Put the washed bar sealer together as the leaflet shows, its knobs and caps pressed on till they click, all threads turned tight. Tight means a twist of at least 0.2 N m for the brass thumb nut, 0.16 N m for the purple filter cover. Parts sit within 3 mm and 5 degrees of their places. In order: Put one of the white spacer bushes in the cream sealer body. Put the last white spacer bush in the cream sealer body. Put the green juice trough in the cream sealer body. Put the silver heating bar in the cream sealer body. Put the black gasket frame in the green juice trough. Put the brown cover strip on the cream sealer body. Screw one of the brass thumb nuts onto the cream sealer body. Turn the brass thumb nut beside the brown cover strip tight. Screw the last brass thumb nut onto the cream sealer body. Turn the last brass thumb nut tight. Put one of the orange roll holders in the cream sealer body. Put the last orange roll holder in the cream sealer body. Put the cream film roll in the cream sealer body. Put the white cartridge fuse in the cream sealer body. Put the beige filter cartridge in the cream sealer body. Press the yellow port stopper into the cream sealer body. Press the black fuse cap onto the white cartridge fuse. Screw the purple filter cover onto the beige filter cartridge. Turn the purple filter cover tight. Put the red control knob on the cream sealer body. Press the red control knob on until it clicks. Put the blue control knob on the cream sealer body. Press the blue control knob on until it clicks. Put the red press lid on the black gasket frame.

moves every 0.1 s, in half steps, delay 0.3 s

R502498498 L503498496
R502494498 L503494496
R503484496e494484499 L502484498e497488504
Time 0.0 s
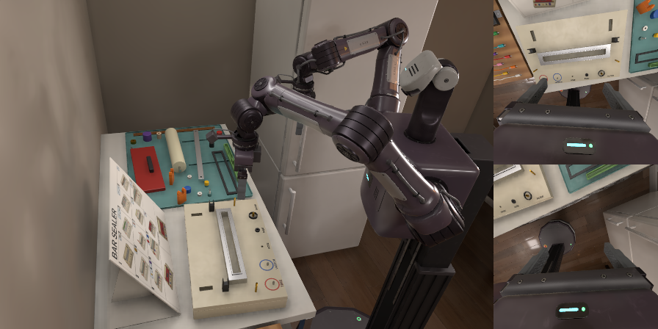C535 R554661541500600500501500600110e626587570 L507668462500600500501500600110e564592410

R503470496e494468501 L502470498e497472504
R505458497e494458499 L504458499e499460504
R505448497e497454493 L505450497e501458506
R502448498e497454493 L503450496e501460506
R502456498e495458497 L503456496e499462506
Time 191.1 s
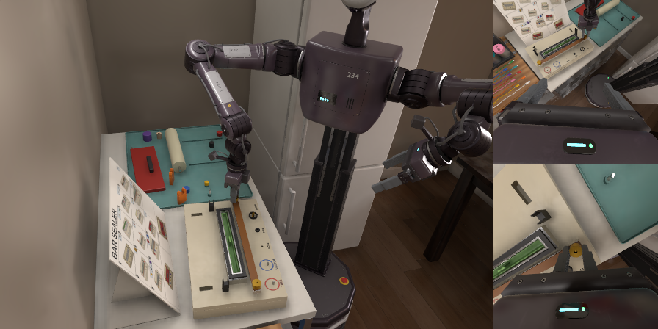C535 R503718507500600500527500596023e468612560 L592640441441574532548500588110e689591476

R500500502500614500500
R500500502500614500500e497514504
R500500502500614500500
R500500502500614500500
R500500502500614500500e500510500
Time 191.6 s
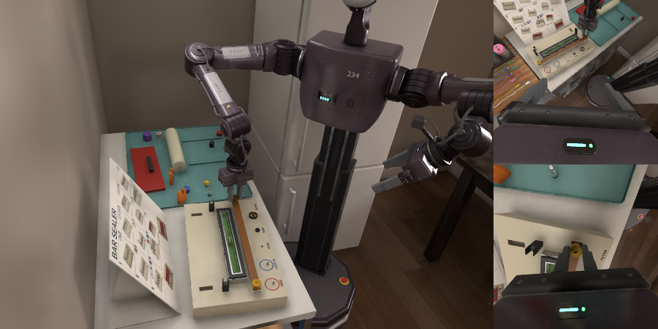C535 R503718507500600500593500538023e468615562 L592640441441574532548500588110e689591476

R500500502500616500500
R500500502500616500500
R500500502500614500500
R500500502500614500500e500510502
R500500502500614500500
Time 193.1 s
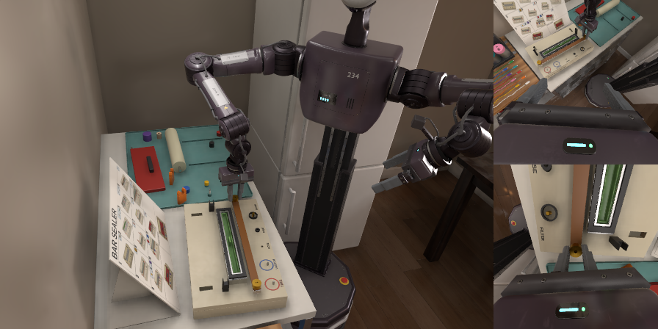C535 R503718506500600500403500476023e467624566 L592640441441574532548500588110e689591476

R500500502498606500500
R500500502500566500500
R500500502500524500500
hold
hold
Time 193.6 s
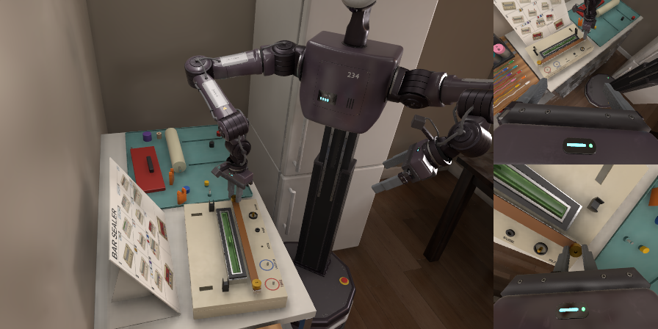C535 R503718506500600500428500570023e468627567 L592640441441574532548500588110e689591476

R500500502500500500510
hold
hold
hold
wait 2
R501498504500492500500
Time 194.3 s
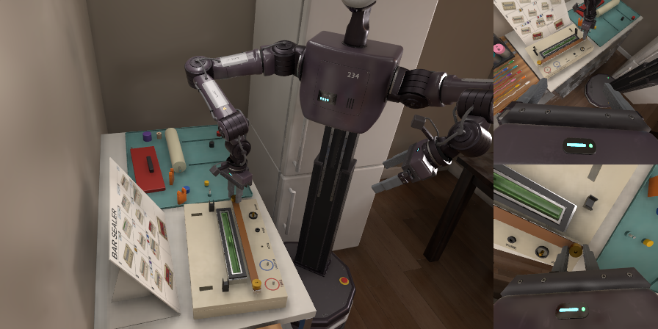C535 R503718506500600500432500573033e468628567 L592640441441574532548500588110e689591476

R501498504500450500500e499492496
R502498502500408500500
R500498502500390500500
R500500502500386500500e500488492
R500500502500386500500
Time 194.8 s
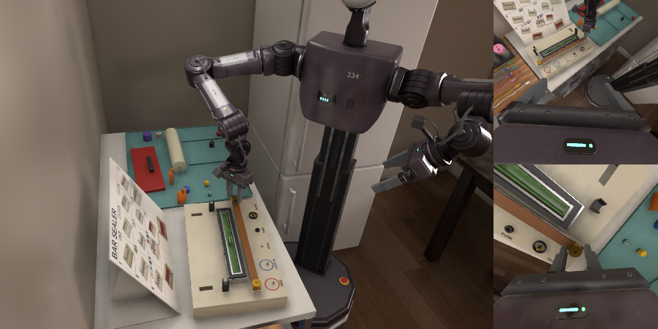C535 R503718507500600500415500553033e468627567 L592640441441574532548500588110e689591476

R502498502500386500500
R502498502500386500500
R502500502500386500500e500488492
R500500502500386500500
R500498502500386500500
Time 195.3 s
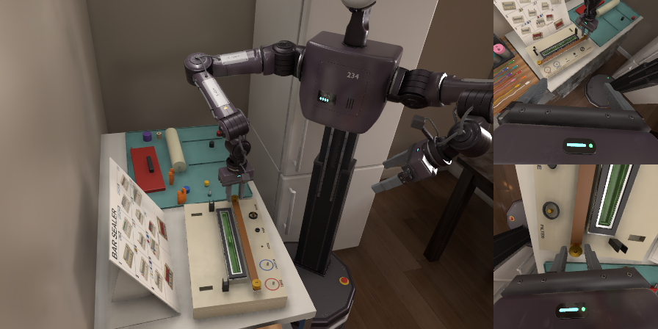C535 R503718507500600500414500450033e467624566 L592640441441574532548500588110e689591476

R500498502500386500500e499488494
R500498502498386500500
R500498502498386500500
R501500504500386500500e502486488
R502500502500386500500
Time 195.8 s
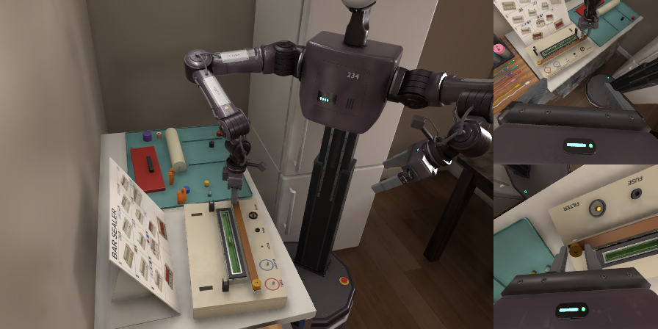C535 R503718506500600500505500400033e467621564 L592640441441574532548500588110e689591476

R500498500500386500500
R500498502500386502500
R500498502500388500500e502486488
R502500502500388500500
R502498502498386500500
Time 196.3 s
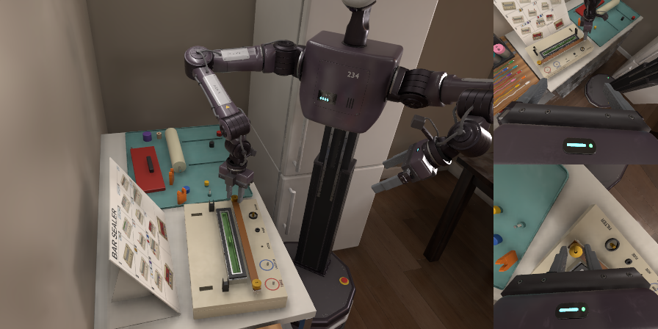C535 R503718507500600500586500449033e467618563 L592640441441574532548500588110e689591476

R499498504500386500500e502484492
R499500504500386500500
R500500502500386500500
R502500502500394500500
R500498500500434500500
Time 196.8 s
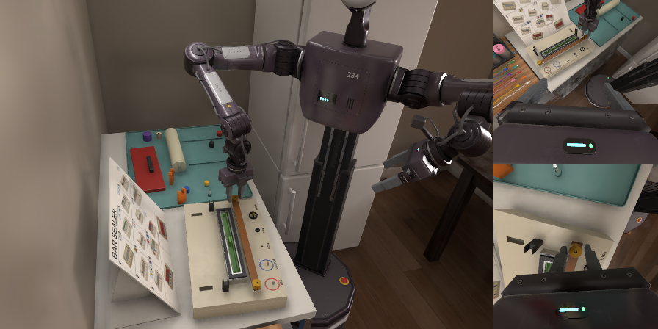C535 R503718507500600500579500561033e468614562 L592639441441574532548500588110e689591476

hold
hold
R501498504500500500500
R501498504500500500485
hold
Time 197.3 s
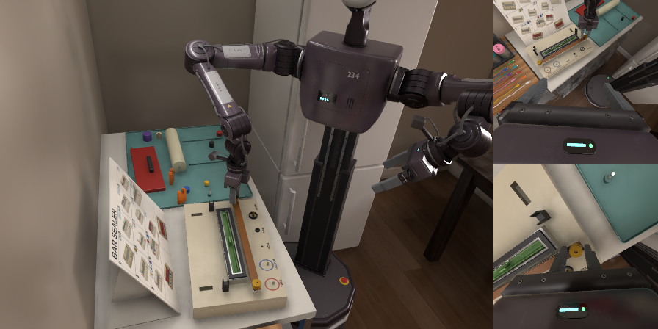C535 R503718506500600500529500596033e468612560 L592640441441574532548500588110e689591476

R500500502
hold
hold
hold
R500498502500508500500e501492496
R500498502500548500500
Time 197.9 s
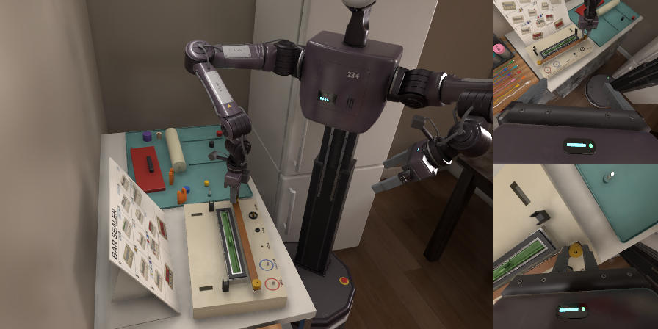C535 R503718507500600500529500596025e468612561 L592640441441574532548500588110e689591476

R502498502500592500492
R502498502500610500500
R502498502498612500500
R500498502498614500500e499512504
R500498502500614500500
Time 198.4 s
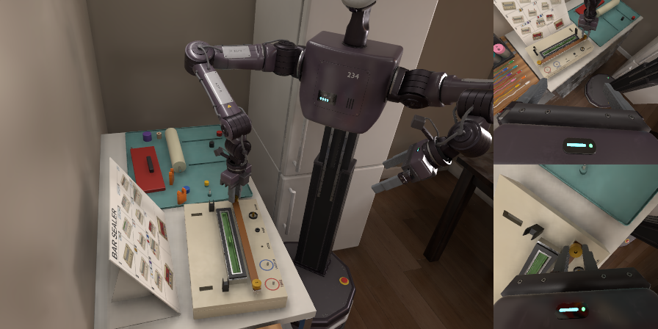C535 R503718507500600500569500572024e468613561 L592640441441574532548500588110e689591476

R500498502500614500500
R500498502500614500500
R500498502500614500500e500506498
R500498502500614500500
R500498502500614500500
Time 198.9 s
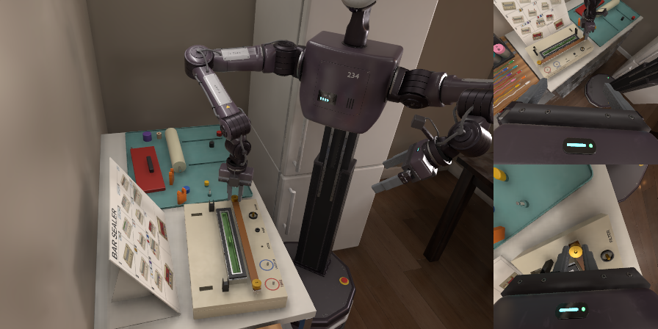C535 R503718507500600500596500472024e467617563 L592640441441574532548500588110e689591476

R500498502500614500500
R500498502500614500500
R500498502500616500500e500510502
R500498502500614500500
R500498502500614500500
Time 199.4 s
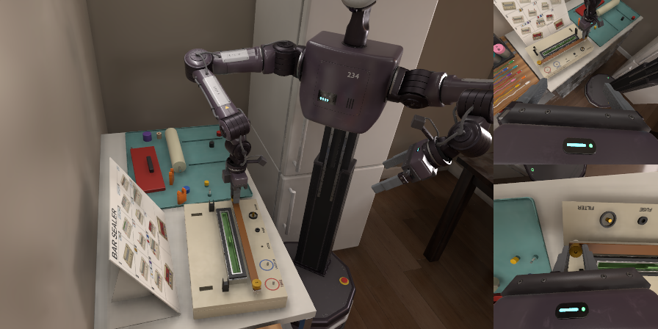C535 R503718507500600500520500402024e467621564 L592640441441574532548500588110e689591476

R500498502500614500500e500506500
R500498502500614500500
R500498502500614500500
R500498502500614500500
R500498502500614500500e503508496
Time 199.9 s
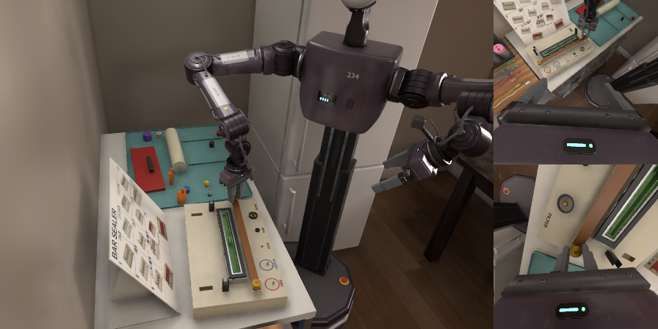C535 R503718506500600500422500437024e467624565 L592640441441574532548500588110e689591476

R500498502500614500500
R500498502500614500500
R500498502500606500500
R500498502500566500500e501500494
R502498502500524500500
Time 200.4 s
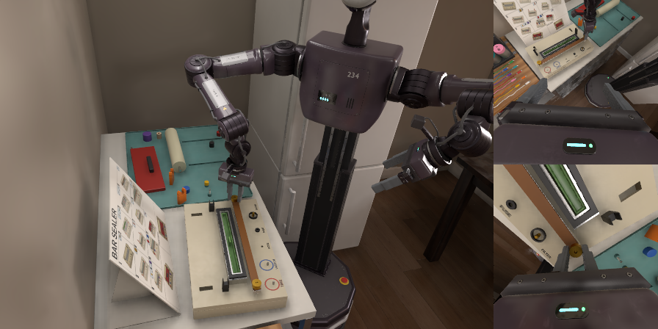C535 R503718506500600500408500540024e468626566 L592640441441574532548500588110e689591476

hold
hold
R502498502500498500510
R500498502500498500509
hold
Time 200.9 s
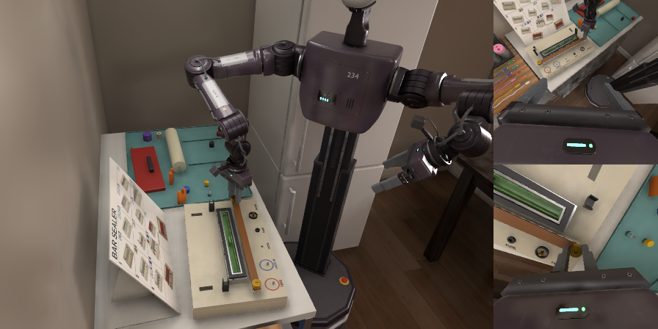C535 R503718506500600500432500573024e468627567 L592640441441574532548500588110e689591476

hold
hold
hold
R501498504500492500500
R501498504500452500500
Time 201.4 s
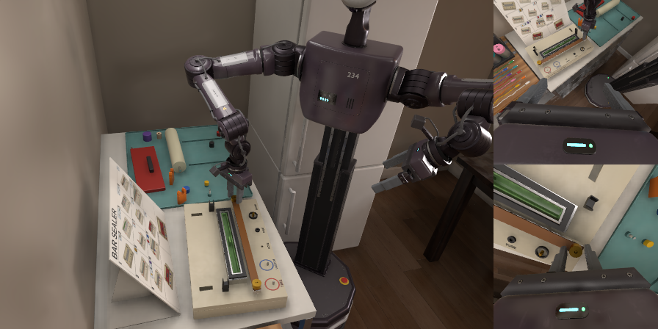C535 R503718506500600500431500573034e468627567 L592640441441574532548500588110e689591476

R502500502500410500500
R502500502500390500500
R500498502500386500500e500488492
R500498502500386500500
R500498502498386500500
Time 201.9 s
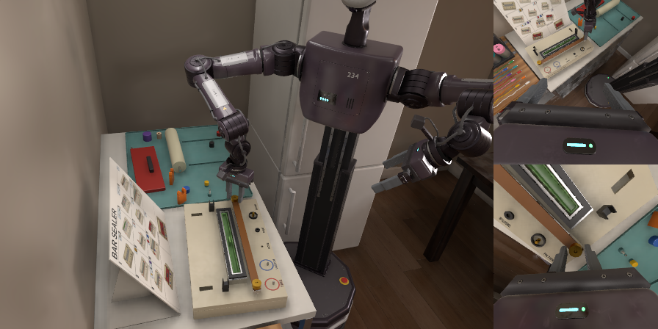C535 R503718507500600500406500534033e468627567 L592640441441574532548500588110e689591476

R502500502500386500500
R500498502500386502500e500486488
R500498502500386500500
R500498502500386500500
R500500502500386500500
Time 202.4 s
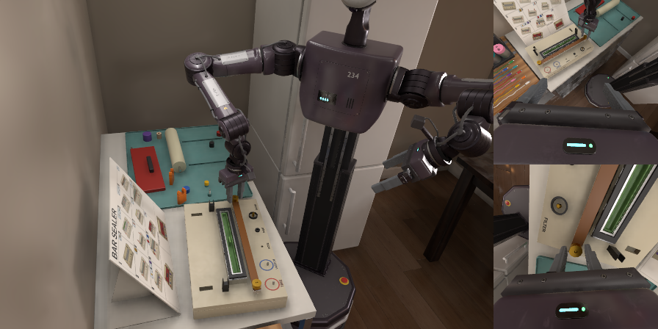C535 R503718507500600500419500441033e467624566 L592640441441574532548500588110e689591476

R502500502500386500500e500486492
R502498502498386500500
R500498502500386500500
R499500504500386500500
R500498502500386500500e502486488
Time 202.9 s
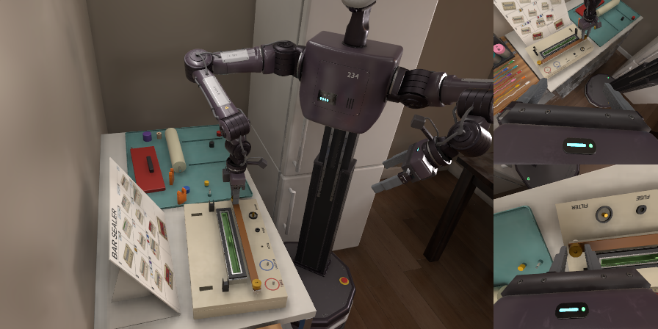C535 R503718506500600500515500401033e467621564 L592640441441574532548500588110e689591476

R502498502500386500500
R502498502498386500500
R502500502498386500500e504484491
R499500504500386500500
R500498502500386500500
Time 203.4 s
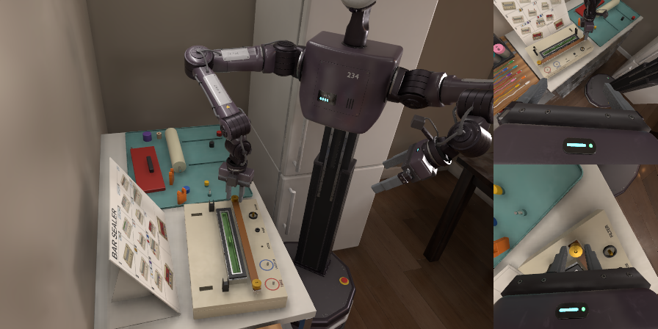C535 R503718506500600500598500479033e467618563 L592640441441574532548500588110e689591476

R500498502500388500500
R500498502500388500500
R500500502500394500500e505484485
R502498502500434500500
R502498502500476500500
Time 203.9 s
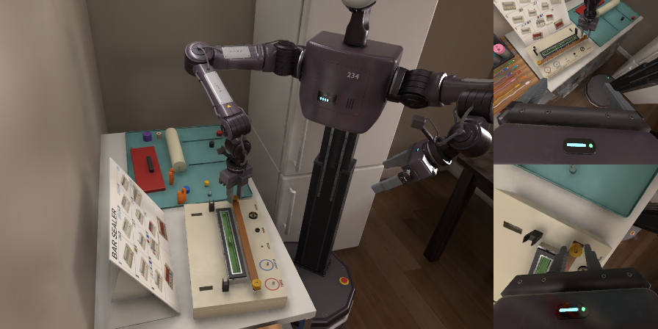C535 R503718507500600500564500577033e468614561 L592640441441574532548500588110e689591476

hold
hold
R500500502500502500485
hold
hold
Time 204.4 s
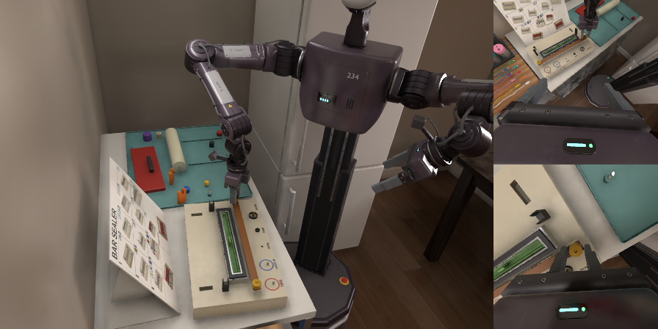C535 R504718506500600500528500596033e468611560 L592640441441574532548500588110e689592476

hold
hold
R500498502
R500498502498508500500
R500498502498546500491
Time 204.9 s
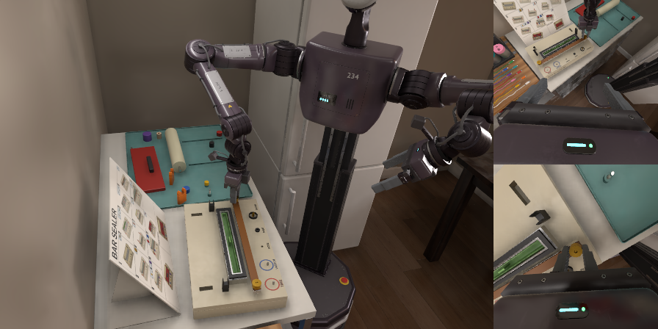C535 R503718507500600500529500596025e468612560 L592640441441574532548500588110e689592476

R502496502500586500500
R502496502500604500500
R502496502500606500500e500512500
R502496502500608500500
R502496502500608500500
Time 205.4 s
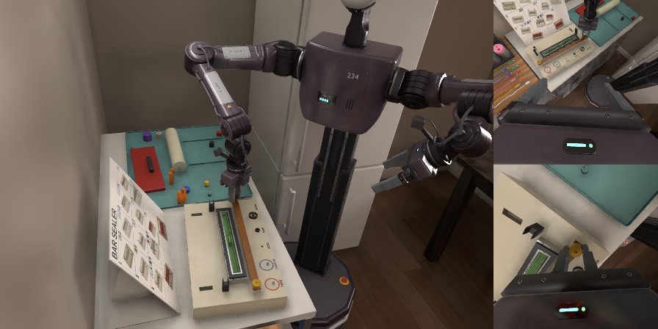C535 R503718506500600500567500574024e468613561 L592640441441574532548500588110e689592476

R502496502500608500500e500510500
R502496502500608500500
R502496502500606500500
R502496502500608500500
R502496502500608500500e500508500
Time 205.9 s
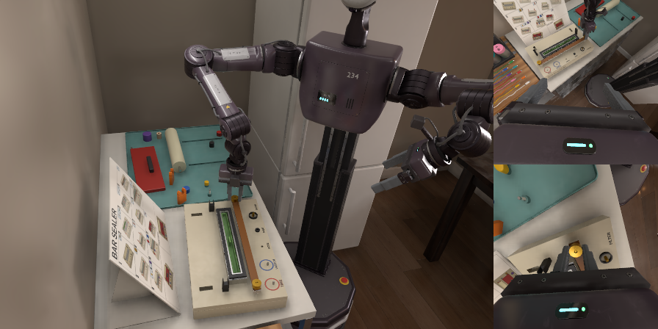C535 R503718506500600500598500480024e467617563 L592640441441574532548500588110e689591476

R502496502500608500500
R502496502500608500500
R502496502500608500500
R502496502500606500500e500504498
R502496502500606500500
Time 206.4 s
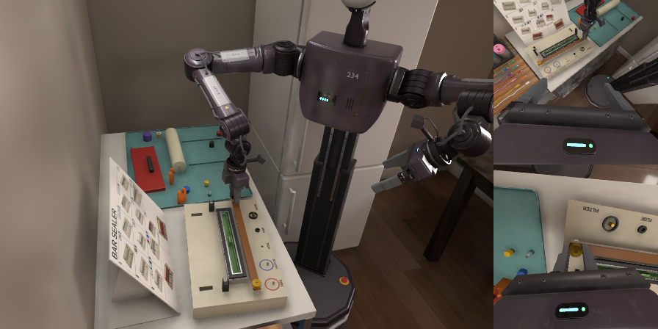C535 R503718506500600500533500406024e467620564 L592640441441574532548500588110e689591476

R502496502500608500500
R502496502500608500500
R502496502500608500500
R502496502500606500500e500504498
R502496502500598500500
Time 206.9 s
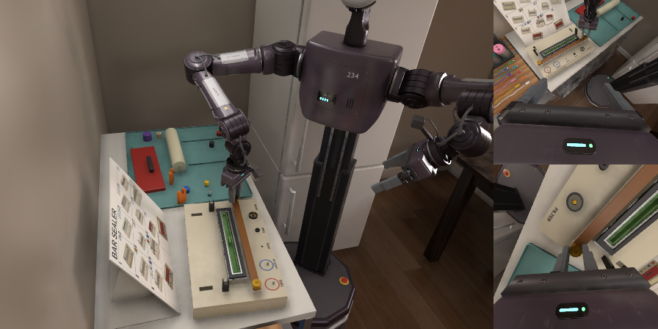C535 R503719507500600500437500423024e467623565 L592640441441574532548500588110e689591476

R502496500500586500500
R502498502500570500504
R502498502498558500500
R502498502498546500500
R502498502500534500500
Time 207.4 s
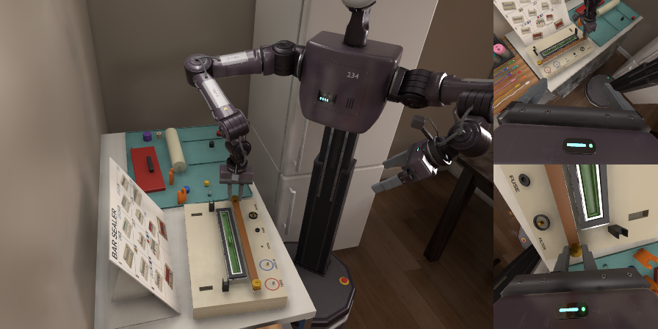C535 R503718506500600500400500502023e468625566 L592640441441574532548500588110e689591476

R502498502500520500500
hold
hold
hold
hold
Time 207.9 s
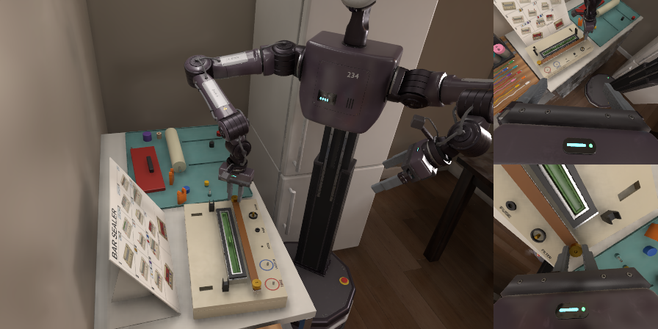C535 R503718506500600500405500532024e468627566 L592640441441574532548500588110e689591476

R502498502500502500510
R502498502500502500509
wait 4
R500488502e499488494
R499468504e497468493
R489458506500502500500e495464503
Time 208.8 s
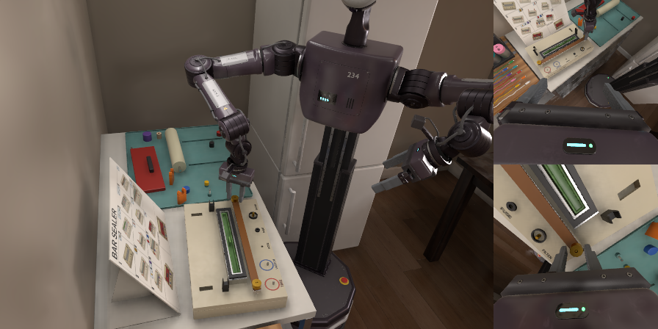C535 R504718506500600500405500532033e468627566 L592640441441574532548500588110e689591476

R473464513500506500500e494466517
R447476522500510500500e492470539
R421486529500514500500
R399496537500520500500
R386502540500522500500
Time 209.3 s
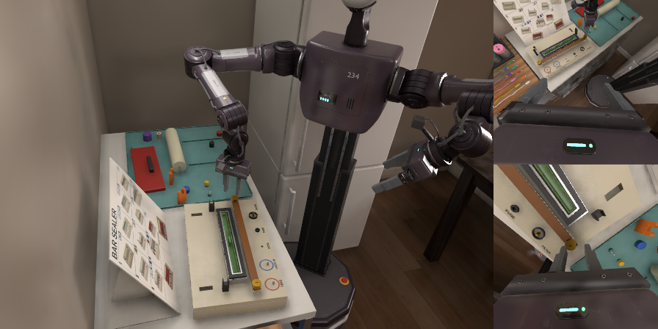C535 R499710508499600500406500535033e466620569 L592640441441574533548500588110e689591476

R383506542500522500500
R386510538500522500500
R402516533500520500500
R425522528500514500500
R453526519500510502500
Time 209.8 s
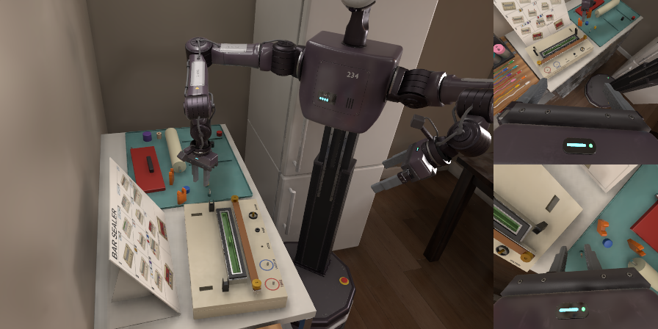C535 R470710518500600500415500553033e466617586 L592640442441574532548500588110e689591476

R478528510
R495524503
R502514502
R502508502e498496489
hold
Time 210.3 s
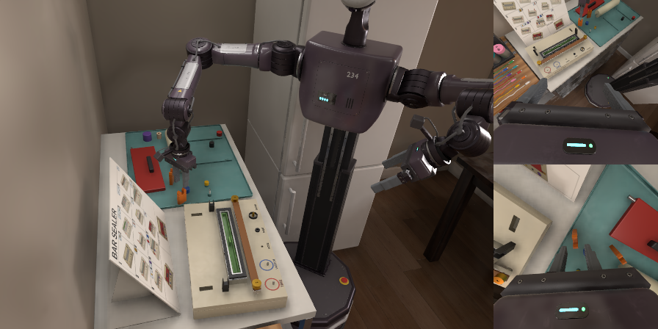C535 R455718523500600500421500561033e466619590 L592640441441574532548500588110e689591476

hold
hold
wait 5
R502514498500500500495
R503530496
R502538498
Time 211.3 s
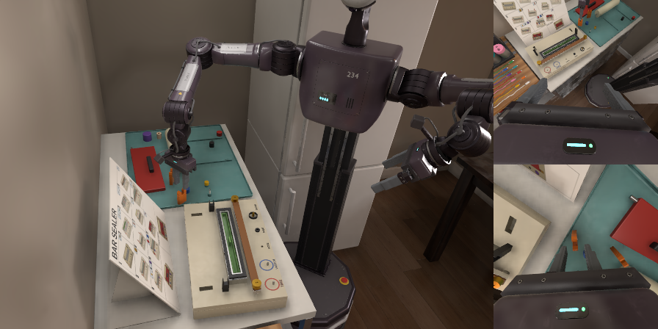C535 R454719523500600500421500561033e466619589 L592640441441574532548500588110e689591476

R502536500
R502534502
R501528504
R502516502
hold
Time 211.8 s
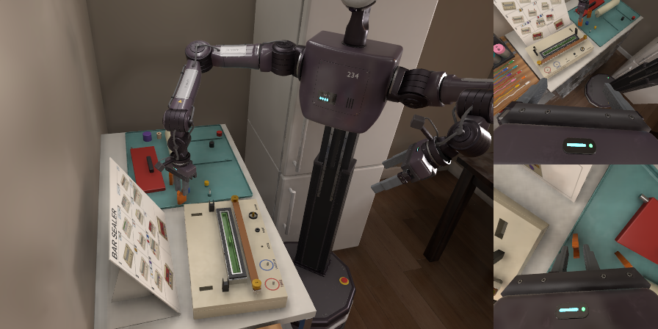C535 R455726522500600500421500561028e466621586 L592640441441574532548500588110e689591476

R502498500
hold
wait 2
R502498502500498498479
hold
R502498500500500500500
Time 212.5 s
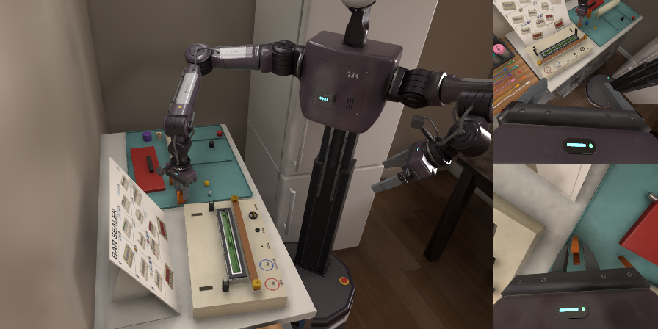C535 R455731522500600500421500561028e466622585 L592640441441574532548500588110e689591476

hold
hold
hold
hold
hold
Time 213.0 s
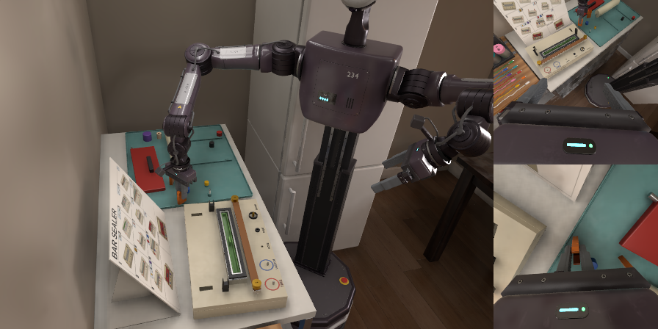C535 R455731522500600500420500561012e466622584 L592640441441574532548500588110e689591476

R502486502
R502464502
R502442502
R502430502
R502434502
R502448502
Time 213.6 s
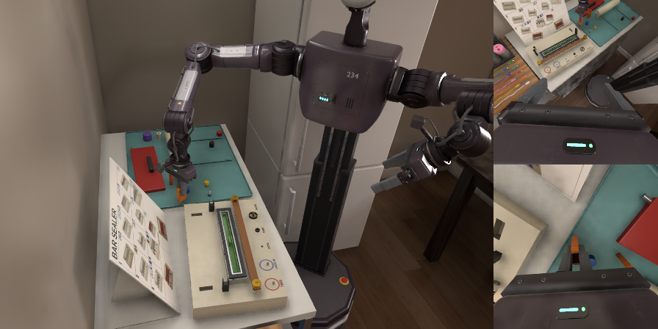C535 R455726522500600500420500561011e466621586 L592640441441574532548500588110e689591476

R502466500
hold
hold
hold
R502498502
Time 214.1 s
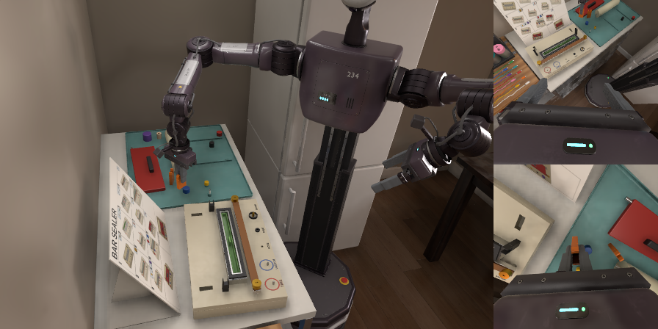C535 R455713522500600500420500561011e466618591 L592640442441574532548500588110e689591476

hold
B505504500
B515512500
B526522499
B534529499
B539533500
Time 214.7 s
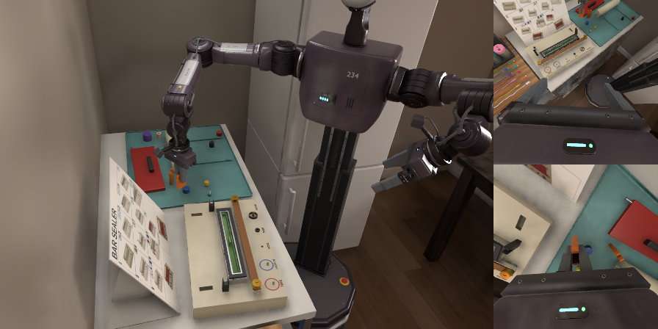C535 R455712522501600500420501561011e467618590 L592639441441574532548500588110e689591475

B542535500
B541535500
B537531499
B531526499
B523519500
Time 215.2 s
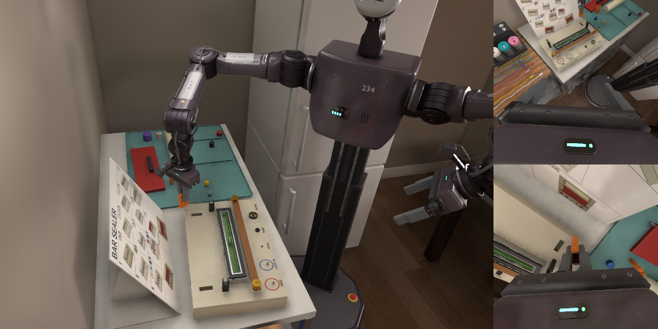C535 R461713494500600501420500561011e472618565 L598640412441574533548500588110e694591450

B513511500
hold
hold
hold
hold
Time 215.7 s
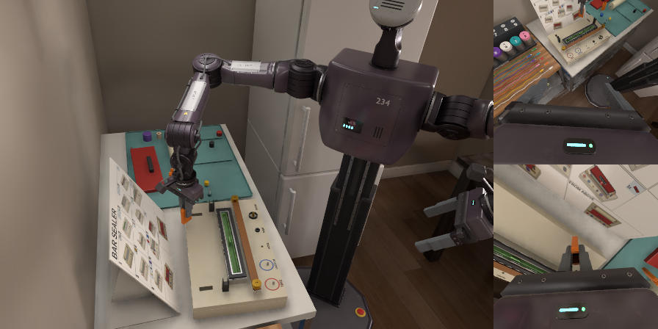C535 R465712477500600501421500561011e477618547 L602640396441574533548500587110e699591431

hold
hold
hold
hold
hold
